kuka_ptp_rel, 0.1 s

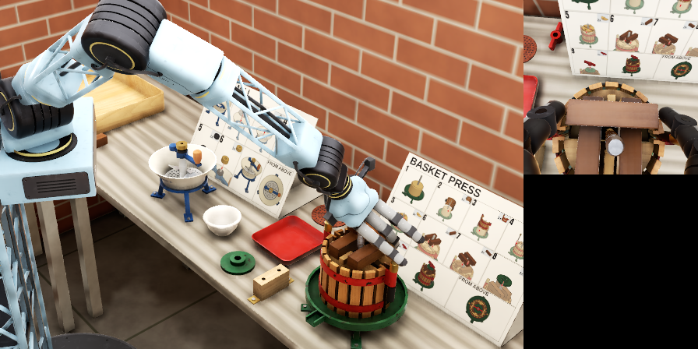R joints 63 51 44 104 -5 18 27, 763 -266 233, 50 28 -82, 51 -86 2, 117, tips 0 -69 176, 30 125 156, 0 72 179, -30 122 159. Torso joints 594. Base. Camera 278 -1556 1218, 16 83 -53, 98 -18 0

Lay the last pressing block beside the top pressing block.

PTP_REL {A1 0.01, A2 -0.03, A3 0.01, A4 -0.04, A5 0.02, A6 0.07, A7 0.00}
GRIP(118.6)
SET_ring({ring_x 0.0, ring_y 1.6, ring_z 0.0})
